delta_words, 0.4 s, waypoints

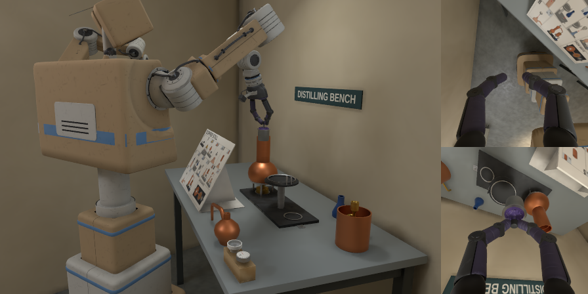R 161 168 1273, 26 94 22, -63 0 78, 9, tips 0 -14 145, 0 12 146. L -356 174 1550, 0 100 0, 83 0 -55, 26, tips 0 22 146, 0 -21 147. Base. Camera 525, 0 21 98, 100 1 0

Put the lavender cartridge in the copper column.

R right 0 close 9t500508496i500488495 L away 1 close 1t500500500i500501500 B553501527
